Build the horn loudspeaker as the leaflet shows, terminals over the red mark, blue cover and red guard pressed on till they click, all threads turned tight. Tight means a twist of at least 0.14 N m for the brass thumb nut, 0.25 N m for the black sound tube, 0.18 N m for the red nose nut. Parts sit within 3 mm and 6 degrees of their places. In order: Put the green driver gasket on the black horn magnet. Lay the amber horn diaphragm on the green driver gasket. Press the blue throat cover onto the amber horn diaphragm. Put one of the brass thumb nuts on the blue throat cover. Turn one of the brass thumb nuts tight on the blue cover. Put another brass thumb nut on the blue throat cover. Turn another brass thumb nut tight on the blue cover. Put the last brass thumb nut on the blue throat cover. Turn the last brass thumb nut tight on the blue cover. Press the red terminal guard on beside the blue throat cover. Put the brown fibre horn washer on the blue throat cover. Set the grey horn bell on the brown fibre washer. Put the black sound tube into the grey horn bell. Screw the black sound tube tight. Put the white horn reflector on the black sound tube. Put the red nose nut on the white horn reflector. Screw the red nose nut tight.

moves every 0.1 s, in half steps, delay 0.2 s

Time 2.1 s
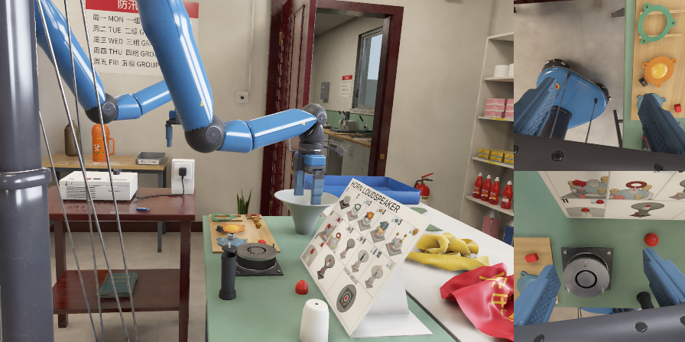C510 R540569523500600500536500407094e472521483 L435548610501600501600499491094e382513554

hold
B501502496
B504507487
B508514475
B512520462
L497502506 B515526451
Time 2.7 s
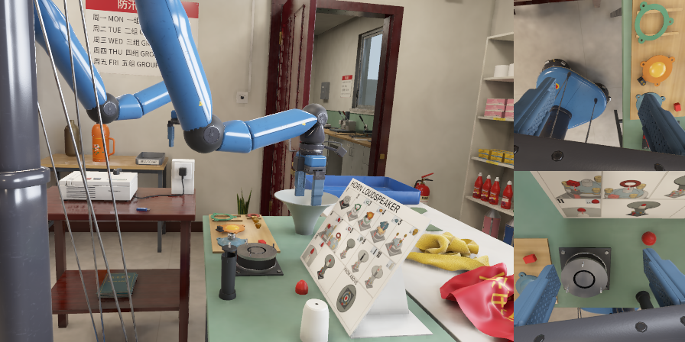C510 R540569521500600500533500406094e471521483 L438547610501600501599499488094e383513555

B519530441
B521534434
B523537429
B524538426
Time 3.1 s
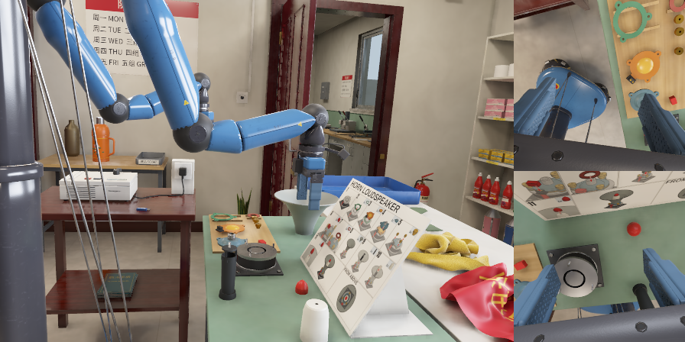C510 R538569506500600500515500401094e463521482 L454547613501600500595499470094e391513570

B525538424
B524537426
B522536431
B520533436
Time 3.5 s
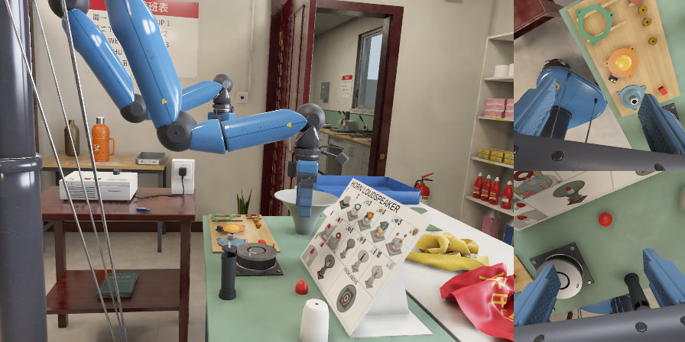C510 R533569491500600500495500400094e456521482 L472548613501600500588499452094e400513581

B518528444
B514523455
B510518466
B506511479
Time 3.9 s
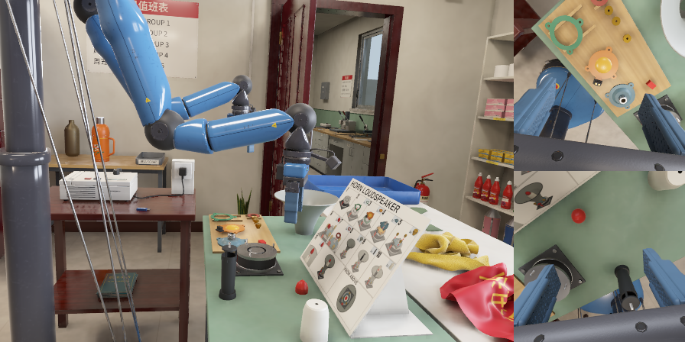C510 R526569479500600500477500403094e448521484 L488548610501600500577499437094e412513592

B503504491
hold
hold
hold
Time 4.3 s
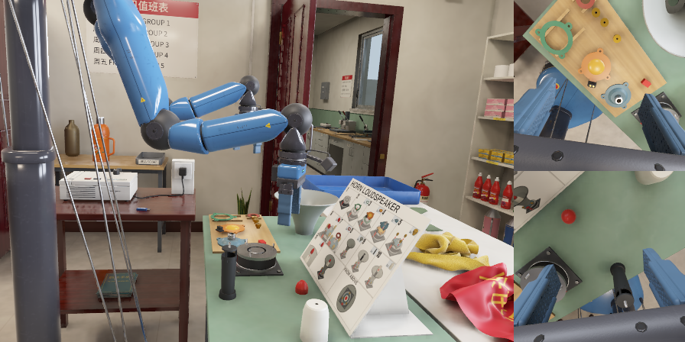C510 R524569475500600500471500404094e445521485 L493548608501600500574499432094e417513595

hold
R500498502
hold
hold
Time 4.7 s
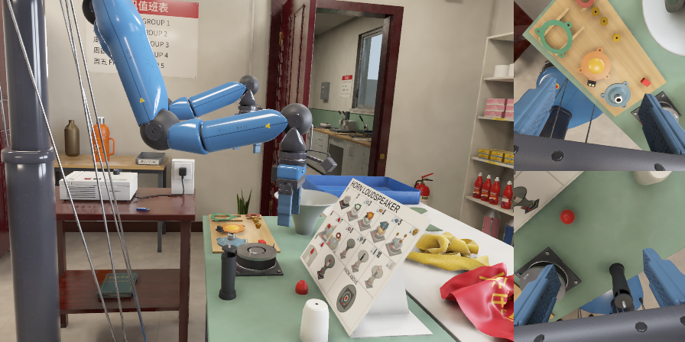C510 R524569475500600500471500404094e445521485 L493548607501600500574499432094e417513595

hold
hold
R490502522504520501460 L488484512506498489500
R478506551508542500460 L475468526512494480500
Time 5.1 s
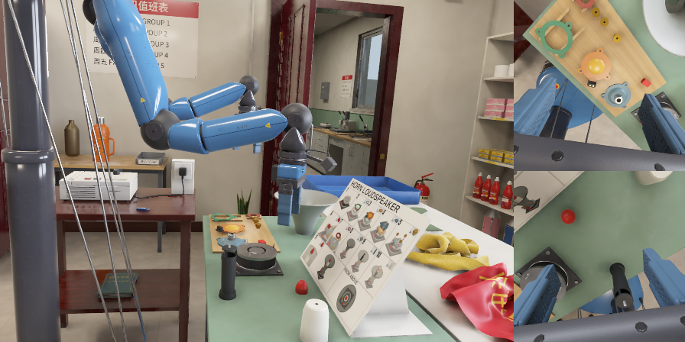C510 R524569475500600500471500404094e445521485 L493548608501600500574499432094e417513595

R467508577510562500460 L460460539517492475500
R458508592514576503500 L447456551519490473500
R457508598515582505500 L437458563521488474500
R456510600517584507460 L430464568523486478500
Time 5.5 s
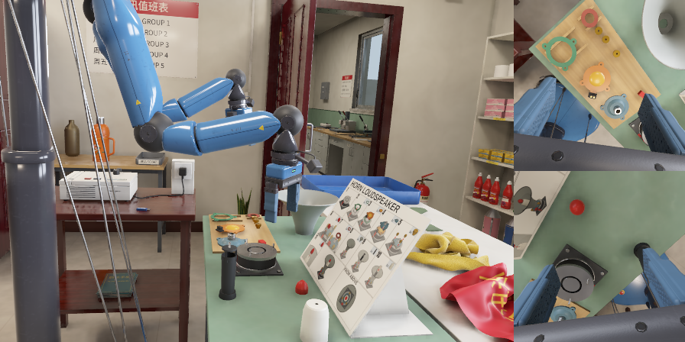C510 R519570488501600506439505421090e440522487 L487541614516598510576494435094e409518595

R458512600518584512460 L427472572521484484500
R458512600518584514469 L426478575521484488500
R458510600517582516500 L424482577520484492500
R458510600517582518500 L424486577520484494500
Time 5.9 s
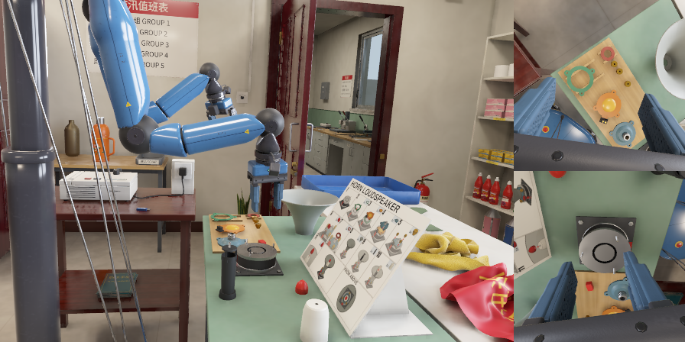C510 R510573510502599517404507473054e431525490 L471533629530592527582491443094e392523594

R458510600519582520500 L422490579520484494500
R456510600518582522500 L420492578518486493500
R456510600520580524500 L422492577518486493500
R458510600519580526500 L424494575520484492500
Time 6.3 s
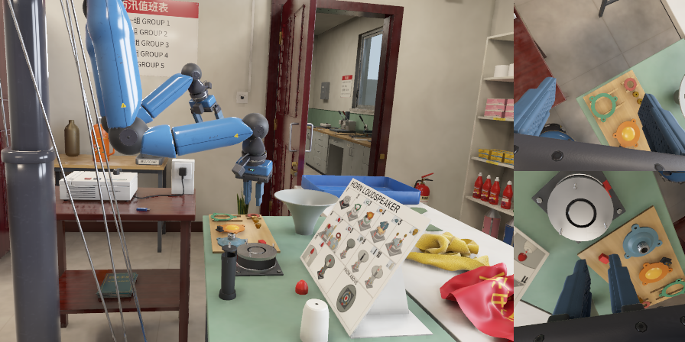C510 R500575534503596529410491542023e422526492 L453530649531584545588493452094e377526591

R458510600519580530500 L424500575520486490500
R458510600518578532500 L427504574518486489500
R458510600520576532500 L438506559516488489500
R458510600520576534500 L455508544512492490500
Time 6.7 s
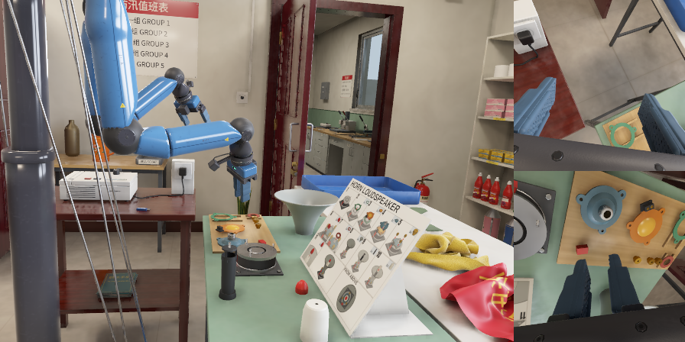C510 R492577554504592538446470579023e420526492 L438530664532576557591492460094e369526586

R458510600519576538500 L477506524
R458508600521574541500 L493502507502500498500
R460508600521572541500
R460508600520572543500
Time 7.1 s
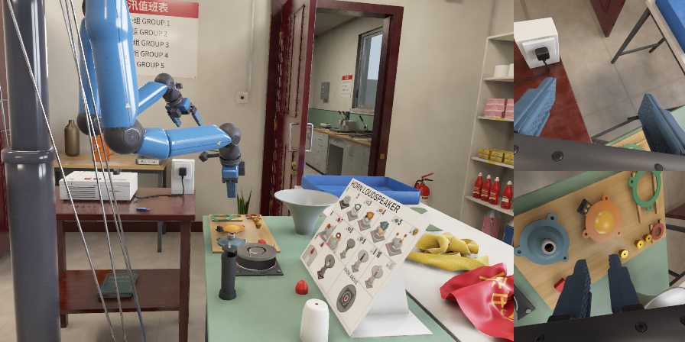C510 R482580578505587550515450585023e421526495 L430531672533570564592489463094e364526580

R458508600520570545500
R458508600522570547500
R458508600521568551500
R458508600520566553500
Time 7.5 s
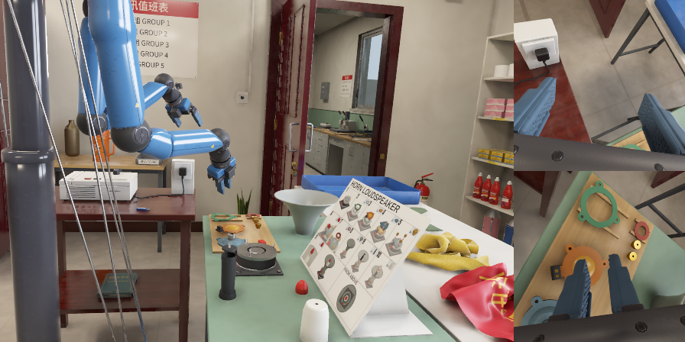C510 R474582598506581558564452560023e422525499 L430531671533570564592489463094e364526580

R459508598520564553500
R461508594521560551500
R468504579518550544500
R474502560514538535500 L500500500
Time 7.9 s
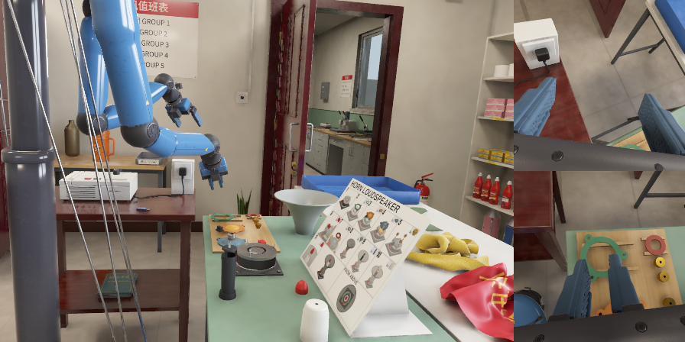C510 R465584619507574567597479513023e425523509 L430531672533570564592489463094e364526580

R485500534508520520500 L500500500
hold
hold
hold
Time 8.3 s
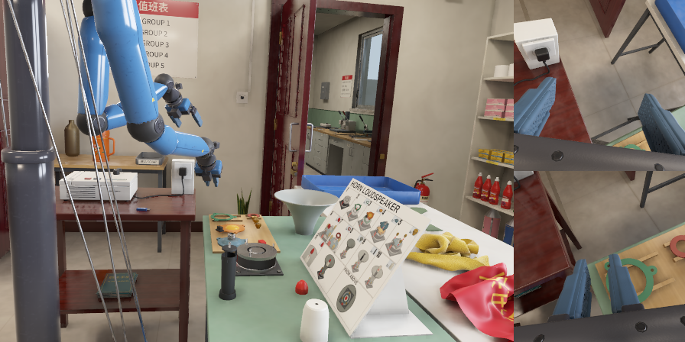C510 R461585630508570571599500489023e426521517 L430531672533570564592489463094e364526580

hold
R500502500
R500510500e500508502 L500508500e500508500
R500522502e500522500 L500522500e500524500
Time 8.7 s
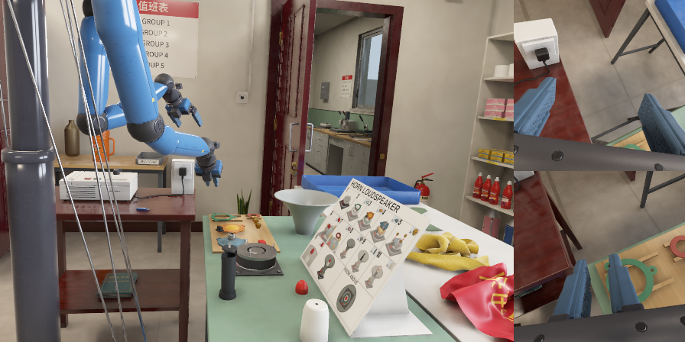C510 R461585630507569572599500489023e426521517 L430531672533570564592489463094e364526580

R500536500e500536500 L500538500e498536500
R500546500e502540502 L500548500e496540497
R502550500e502540502 L500550500e497540495
R500546500e502540502 L500546500e496540497
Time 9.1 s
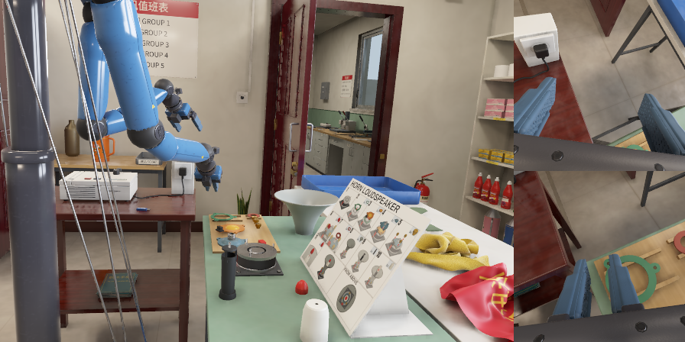C510 R461591630507570571599500489023e427525518 L430537672533570564592489463094e364530580

R500540500e500540500 L498540500e500540500
R500536500e500540500 L498536500e500540500
R500538500e500540500 L500538500e500540500
R498538500e498540500 L500538500e500540500
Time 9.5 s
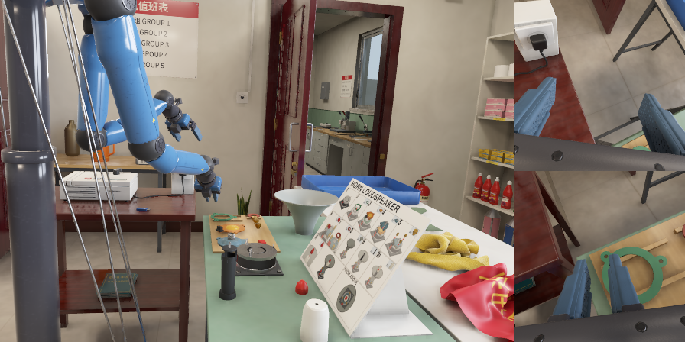C510 R461601630507569572599500489023e427534518 L430547672533570564592489463094e363539579

R500532500e498542498 L500534498e502540502
R500520500e497538495 L500520500e503536505
L500506500
L500500500
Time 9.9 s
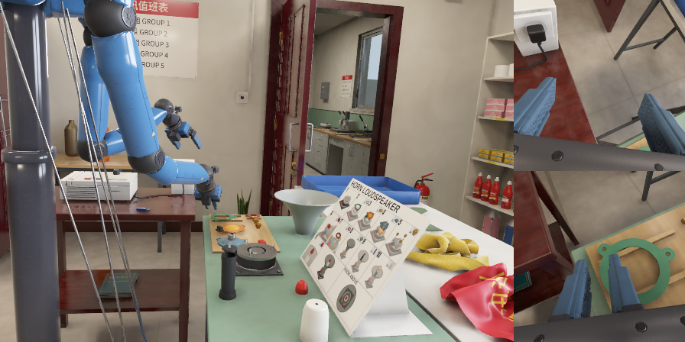C510 R461609630507569572599500489023e427543518 L430555672533570564592489463094e364548579

hold
hold
hold
R503516507
R506532511
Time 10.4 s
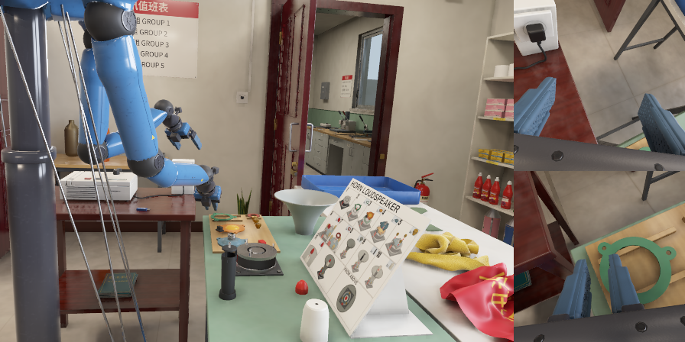C510 R461609630507569572599500489023e427545518 L430555672533570564592489463094e364550580

R506534513500502500500
R504528513
R500516508
hold
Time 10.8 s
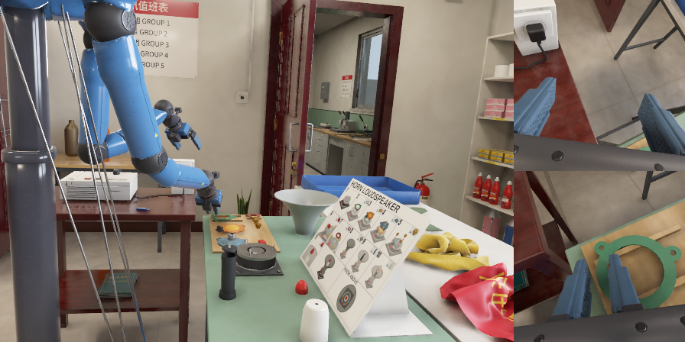C510 R462615632508569571599500489023e428543522 L430556672533570564592489463094e364550580

hold
R500498498500500500477
hold
hold
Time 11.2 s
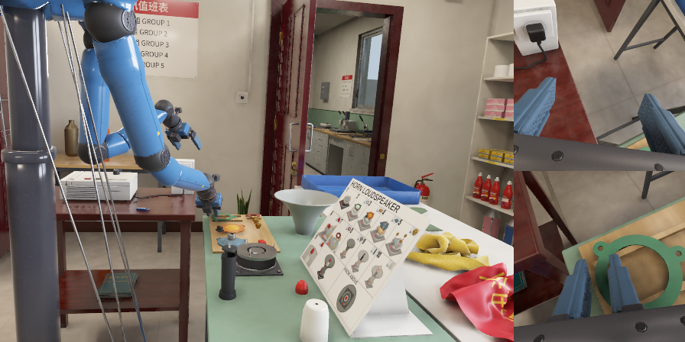C510 R462617633508569571599500489023e429542524 L430556672533570564592489463094e364550580

hold
hold
hold
hold
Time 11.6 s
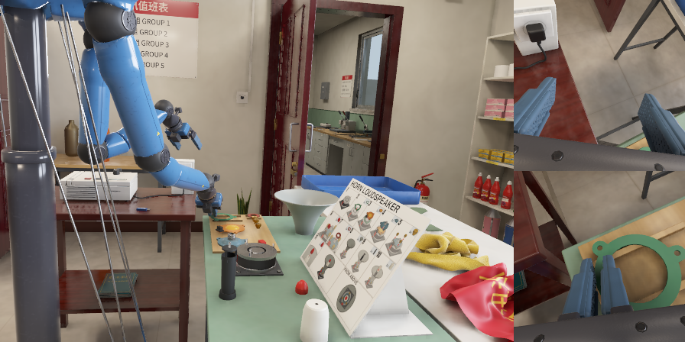C510 R462617633508570571599500489010e429542524 L430556672533570564592489463094e364550580

hold
R500478500
R501458494
R510460467
R522470439
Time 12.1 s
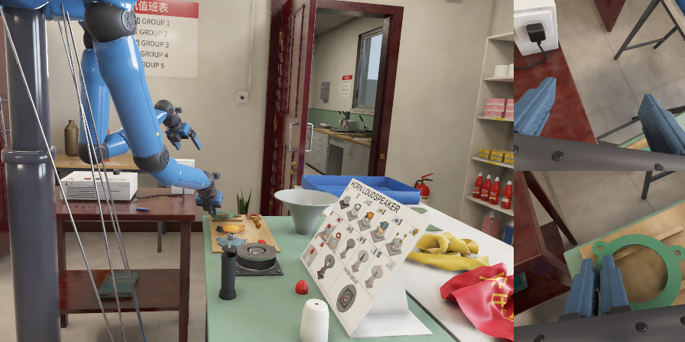C510 R462613633508569572599500489010e429543523 L430556672533570564592489463094e364550580

R530480418
R532486406
R535490403
R535490403
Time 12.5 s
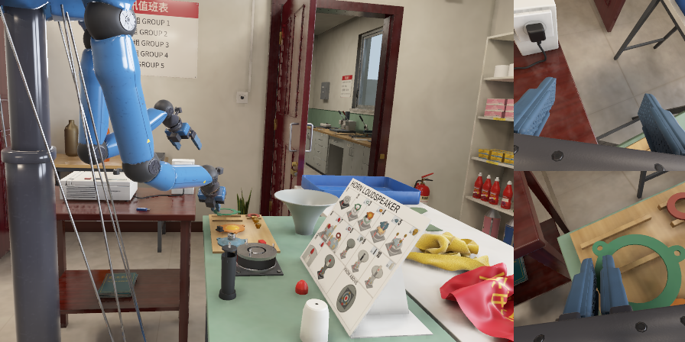C510 R467607619508570571599500489010e426547511 L430556672533570564592489463094e364550580

R535490405
R535490405
R535490405
R535490403
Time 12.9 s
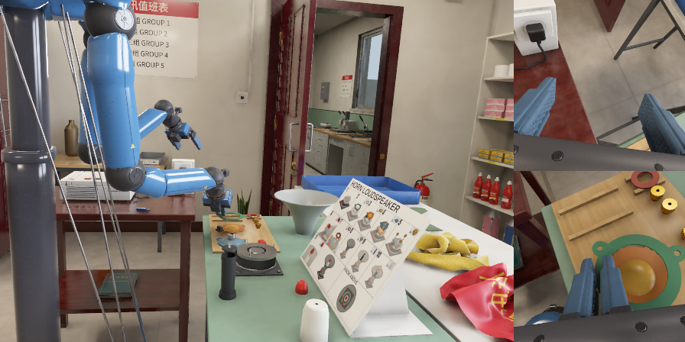C510 R474605597508569572599500489010e420550496 L430556672533570564592489463094e364550580

R535492403
R535492403
R537490403
R537490405
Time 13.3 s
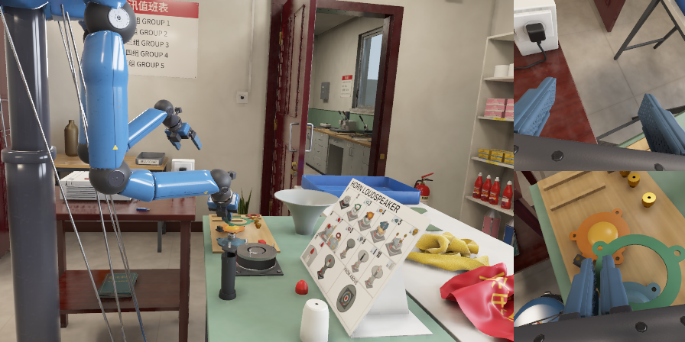C510 R481602576508569572599500489010e413551488 L430556672533570564592489463094e364550580

R535490405
R535490403
R535490403
R537490403
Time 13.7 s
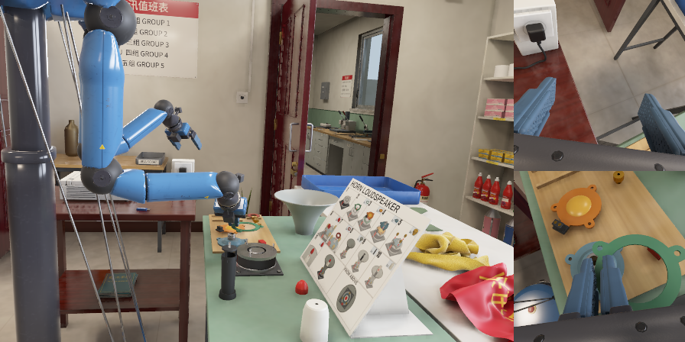C510 R488600555508569572599500489010e409550487 L430556672533570564592489463094e364550580

R536492409500500500500
R530496418
R521512445
R511526476
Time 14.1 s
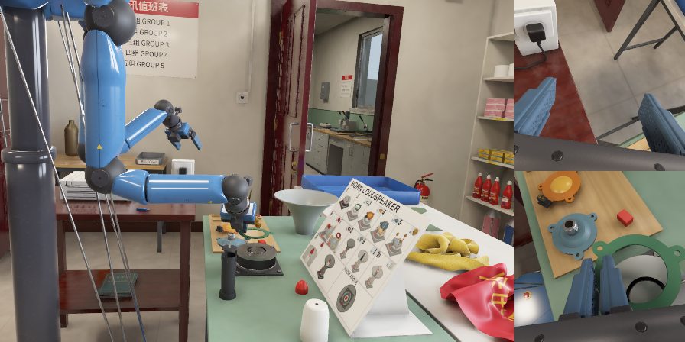C510 R495598534508569572599500489010e410551489 L430556672533570564592489463094e364550580

R503522493
hold
R500502498
hold
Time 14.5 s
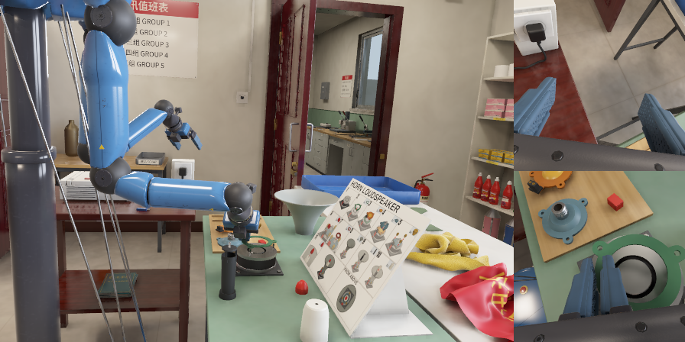C510 R497601529508569572599501489010e413551489 L430556672533570564592489463094e364550580

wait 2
R502504502
R501510504500498500500
R499510504
R500508502
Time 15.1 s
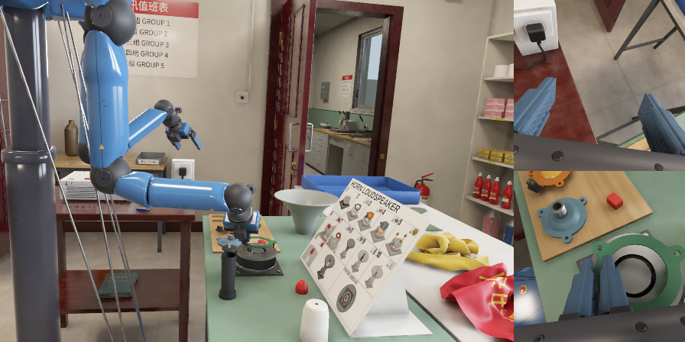C510 R497602529508569572599501489010e414551489 L430556672533570564592489463094e364550580

R500506500
hold
hold
hold
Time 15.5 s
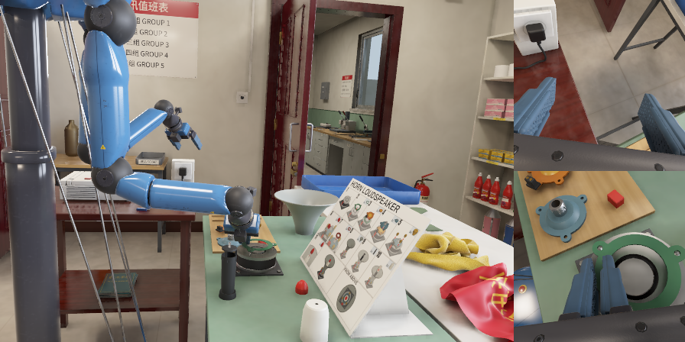C510 R497604530507569572599501490010e414551489 L430556672533570564592489463094e364550580

R500506500
R500512500
R500514500
R500514500
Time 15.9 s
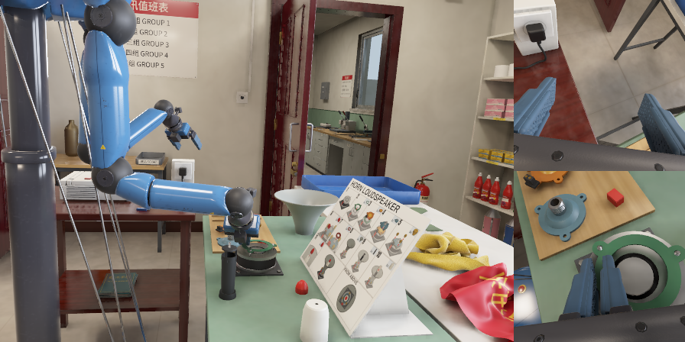C510 R497605530507569572599500490010e414551489 L430556672533570564592489463094e364550580

hold
hold
hold
R500500500502500500512
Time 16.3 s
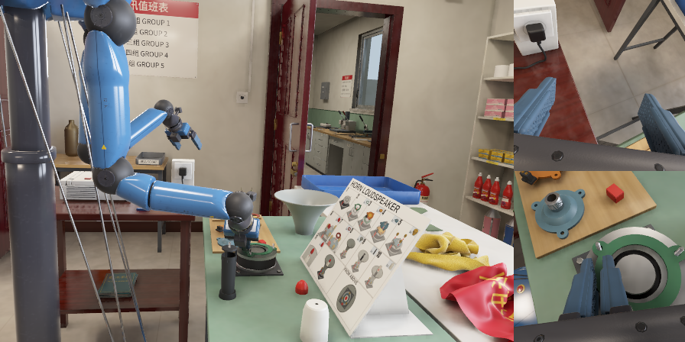C510 R497607530507569572599501490010e415551489 L430556672533570564592489463094e364550580

hold
hold
hold
hold
hold
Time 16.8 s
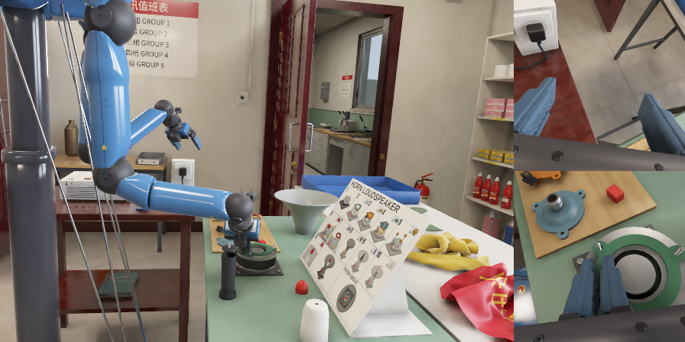C510 R497607530507568573599501490012e415551489 L430556672533570564592489463094e364550580

R499488494
R499470485
R493466493497486483511
R490474510493464454500
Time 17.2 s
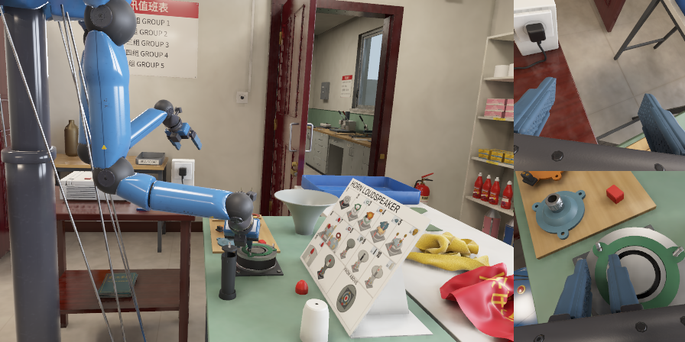C510 R497606529507568573599501489022e415551489 L430556672533570564592489463094e364550580

R487488526490446435500
R483498533488438426500
R485502536486436424500
R485504536484434424500
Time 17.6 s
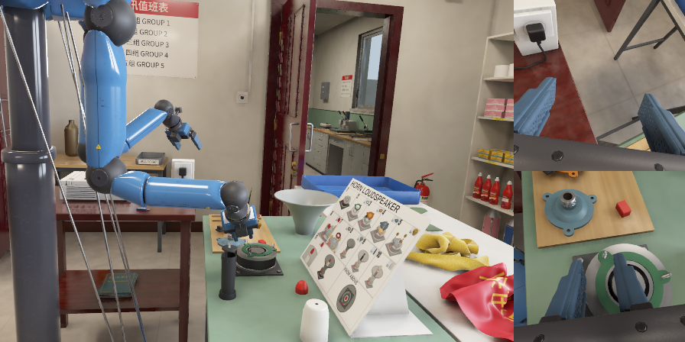C510 R495601532511570571592465520033e408550489 L430556672533570564592489463094e364550580

R485504536482434423500
R485502536482434423500
R485502536480432425500
R485504538478432424500
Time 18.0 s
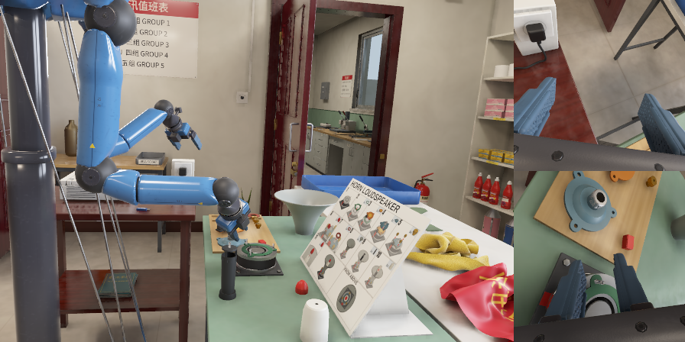C510 R492602539517571568547433558033e404550487 L430556672533570564592489463094e364550580

R485504538477434426500
R483504535475434428500
R483502535473432428500
R485502536473432428500
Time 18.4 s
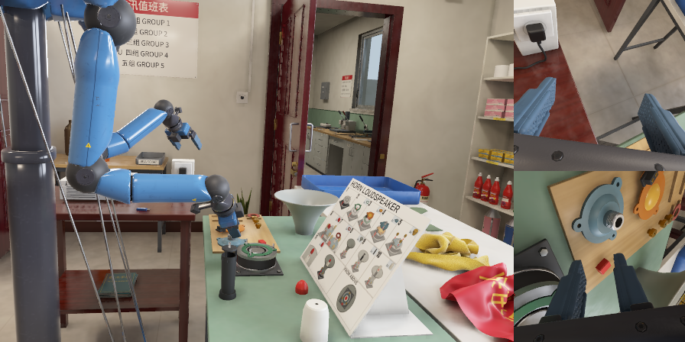C510 R489603547523572566473439575033e400549484 L430556672533570564592489463094e364550580

R485502536471432429500
R485504536468432431500
R485504536467432430500
R485502536466432432500
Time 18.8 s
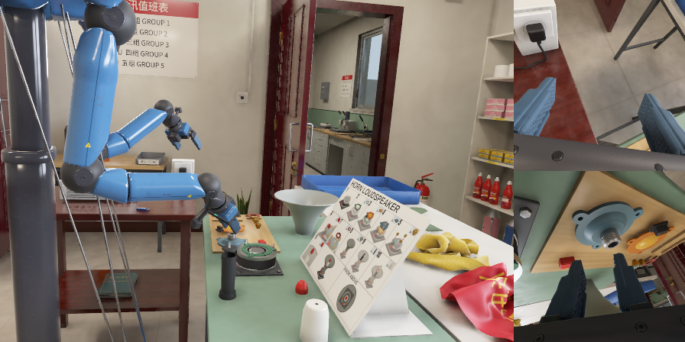C510 R486603555528572563417486553033e399549481 L430556672533570564592489463094e364550580

R483502535464432434500
R485502536464432434500
R485504536464432434500
R485504536461432436500
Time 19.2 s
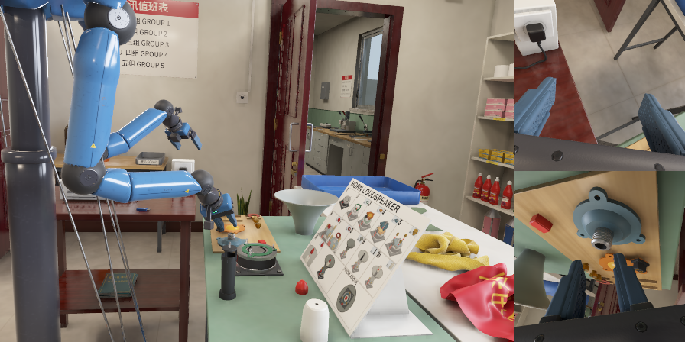C510 R483604563534573560409541501033e401549478 L430556672533570564592489463094e364550580

R483504537460434435500
R485502538457434437500
R485502536455432438500
R485502536455432438500
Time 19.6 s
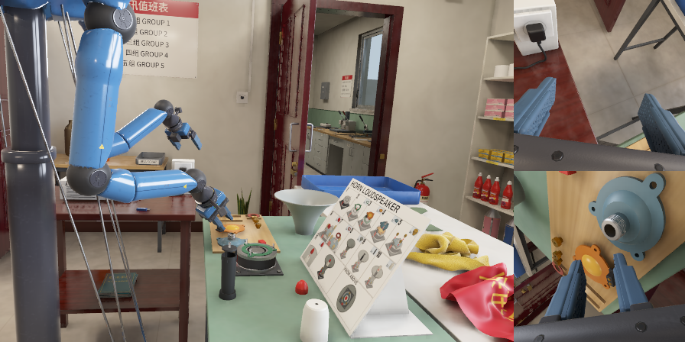C510 R479605571540572556452569445033e405549478 L430556672533570564592489463094e364550580

R483502535452432440500
R483502535452434442500
R485504536452434444500
R485504536450434444500
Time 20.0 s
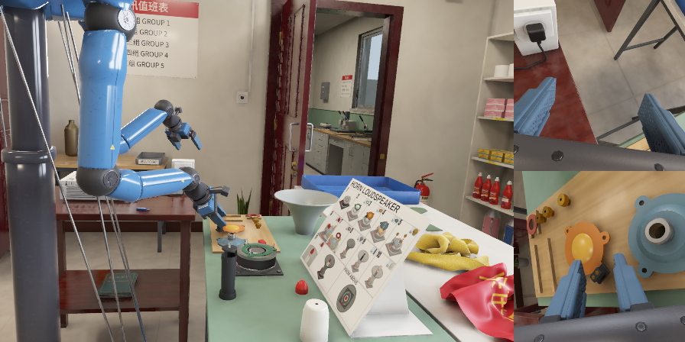C510 R476606580546572552528544414033e410550481 L430556672533570564592489463094e364550580

R489502526461450458500
R494500511481478480500
hold
hold
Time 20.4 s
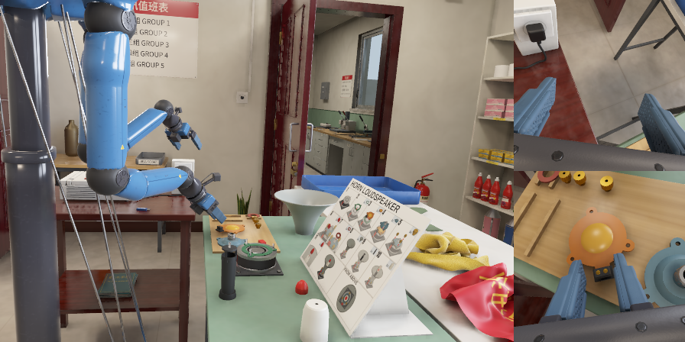C510 R473606587551571549569500428033e413551486 L430556672533570564592489463094e364550580

R500500500502500502500
hold
hold
R505516505
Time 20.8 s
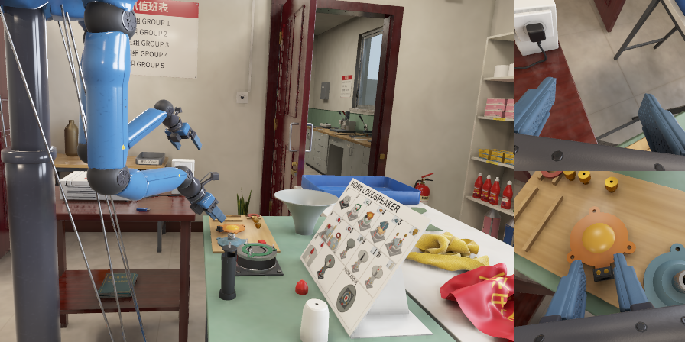C510 R473606587550571549569500428033e413551485 L430555672533570564592489463094e364550580

R509532508
R511534508
R509528508
R505516505
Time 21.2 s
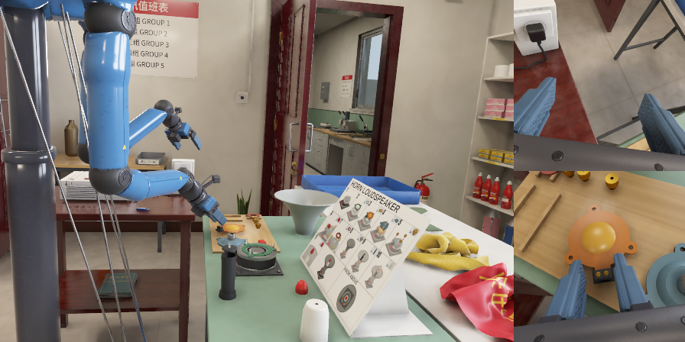C510 R474611588550571549569500428033e414551488 L430556672533570564592489463094e364550580

hold
hold
R498498498500500500467
hold
